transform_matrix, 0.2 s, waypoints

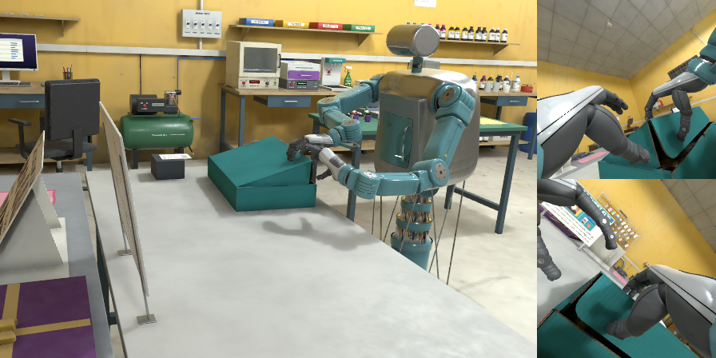R 597 121 135, 55 -2 -83, 83 -4 55, 61, tips 15 7 124, 21 83 126, 4 83 125. L 600 227 158, 23 -89 -40, -47 25 -84, 84, tips 16 3 125, 21 -96 126, 4 -96 126. Base. Camera 1344 1738 568, -35 -90 -27, -93 35 5
right matrix: 0.045 0.833 0.551 0.597 0.999 -0.040 -0.022 0.121 0.004 0.552 -0.834 0.135; gripper: 0.061; thumb: 0.015 0.007 0.124; index: 0.021 0.083 0.126; middle: 0.004 0.083 0.125
left matrix: -0.850 -0.471 0.234 0.600 -0.385 0.255 -0.887 0.227 0.358 -0.844 -0.398 0.158; gripper: 0.084; thumb: 0.016 0.003 0.125; index: 0.021 -0.096 0.126; middle: 0.004 -0.096 0.126
base: 0.000 0.000 0.000

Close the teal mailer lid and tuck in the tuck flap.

right matrix: 0.045 0.826 0.561 0.597 0.999 -0.038 -0.025 0.120 0.001 0.562 -0.827 0.132; gripper: 0.046; thumb: 0.015 0.014 0.124; index: 0.021 0.078 0.125; middle: 0.004 0.081 0.125
left matrix: -0.850 -0.472 0.234 0.600 -0.385 0.255 -0.887 0.227 0.359 -0.844 -0.399 0.158; thumb: 0.015 0.003 0.125; middle: 0.004 -0.097 0.126
